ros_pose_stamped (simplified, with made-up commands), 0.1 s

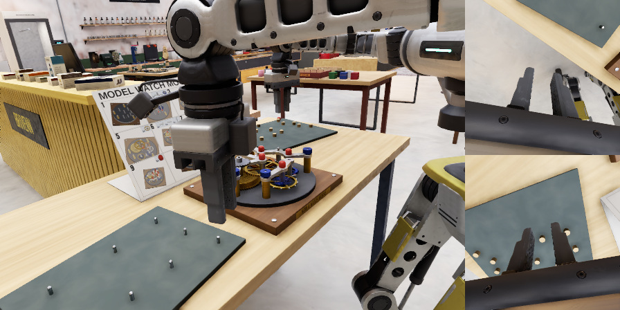R 341 -413 132, 0 0 -100, 89 45 0, 25. L 528 264 167, 0 0 -100, -40 -92 0, 24. Base. Camera 506 600 363, 1 -93 -36, -100 1 -7
right_pose: {position: {x: 0.3405, y: -0.4130, z: 0.1318}, orientation: {x: -0.523, y: -0.852, z: -0.002, w: 0.000}}
right_gripper: {position: 0.0246}
left_pose: {position: {x: 0.5282, y: 0.2643, z: 0.1672}, orientation: {x: 0.979, y: -0.204, z: 0.000, w: 0.002}}
left_gripper: {position: 0.0243}
base: {forward: 0.0000, left: 0.0000, turn_left: 0.000}

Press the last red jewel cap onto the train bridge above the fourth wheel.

right_pose: {position: {x: 0.3350, y: -0.4660, z: 0.1317}, orientation: {x: -0.530, y: -0.848, z: 0.002, w: 0.001}}
left_pose: {position: {x: 0.5282, y: 0.2643, z: 0.1671}, orientation: {x: 0.979, y: -0.204, z: 0.000, w: 0.001}}
